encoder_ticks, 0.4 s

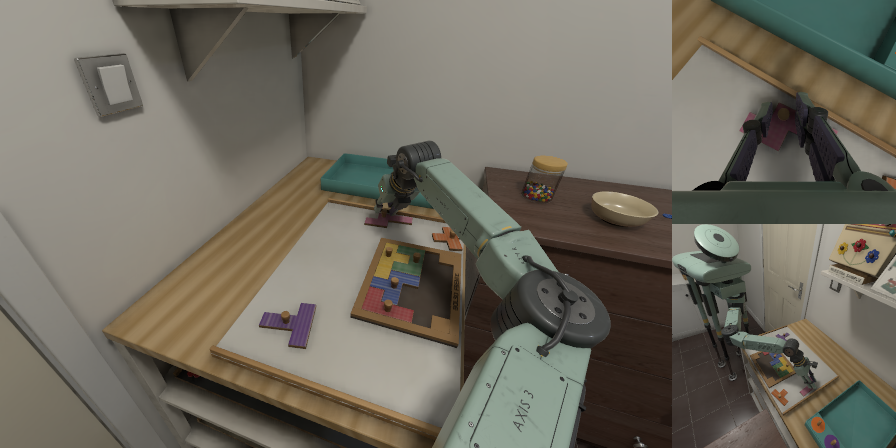R joints 45 94 -80 68 -96 64 9, 987 -84 851, 58 16 -80, 26 -97 0, 30. Torso joints 533. Base. Camera 245 6 1282, 83 5 -55, 6 -100 0
2559,3115,1137,2819,960,2774,2149,30,533,0,0,2048

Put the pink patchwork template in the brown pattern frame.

2559,3113,1136,2820,959,2773,2149,0,533,0,0,2048
